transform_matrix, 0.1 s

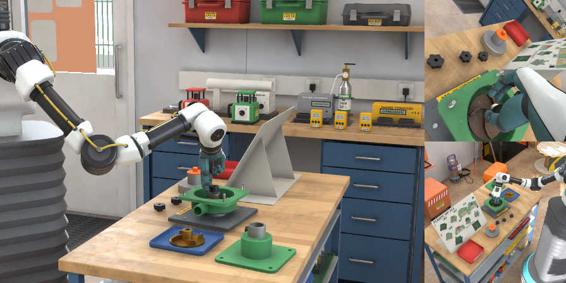R 492 -360 101, 0 -1 -100, 50 86 -1, 25, tips 15 27 124, 24 66 125, 6 67 125, -10 40 66, -21 39 59. Base. Camera -380 -1958 615, 48 86 -20, 87 -49 1
matrix: -0.865 0.502 0.005 0.492 0.502 0.865 -0.009 -0.360 -0.009 -0.005 -1.000 0.101; gripper: 0.025; thumb: 0.015 0.027 0.124; index: 0.024 0.066 0.125; middle: 0.006 0.067 0.125; ring: -0.010 0.040 0.066; little: -0.021 0.039 0.059
base: 0.000 0.000 0.000

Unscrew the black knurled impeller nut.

matrix: -0.866 0.500 -0.001 0.521 0.500 0.866 -0.006 -0.364 -0.003 -0.006 -1.000 0.100; thumb: 0.015 0.026 0.124; index: 0.024 0.067 0.125; middle: 0.006 0.066 0.125; ring: -0.010 0.040 0.067; little: -0.021 0.039 0.060
